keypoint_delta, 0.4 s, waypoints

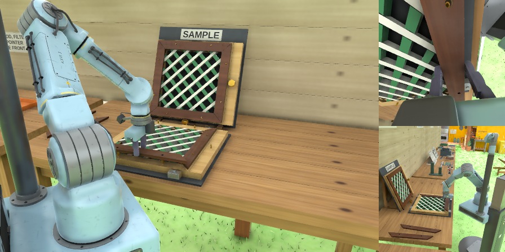R -160 457 947, 1 100 0, -34 0 -94, 39. Base. Camera 524, 0 37 93, 100 0 0

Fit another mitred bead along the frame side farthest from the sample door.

R500511500495500492502501509 B500500500
